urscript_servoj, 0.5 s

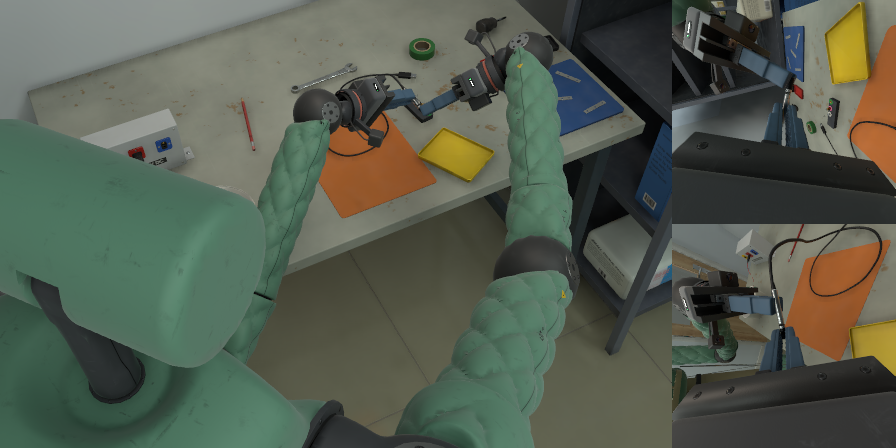R joints 60 4 -35 39 -90 99 -45, 966 37 180, -39 76 -52, 78 -3 -63, 7. L joints 24 -5 0 92 33 -55 32, 967 84 193, 80 -51 -32, -5 47 -88, 7. Torso joints 802. Camera -128 -294 1224, 57 28 -77, 40 -92 -4
servoj([1.0451, 0.0678, -0.6087, 0.6885, -1.5743, 1.7272, -0.7915]) # right
rq_move(240) # right
servoj([0.4262, -0.0941, -0.0013, 1.6132, 0.5828, -0.9590, 0.5548]) # left
rq_move(240) # left
set_torso([0.802])

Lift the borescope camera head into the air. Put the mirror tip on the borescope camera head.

servoj([1.0422, 0.0722, -0.6078, 0.6941, -1.5738, 1.7269, -0.7898]) # right
rq_move(255) # right
servoj([0.4267, -0.0939, -0.0026, 1.6131, 0.5815, -0.9617, 0.5552]) # left
rq_move(255) # left
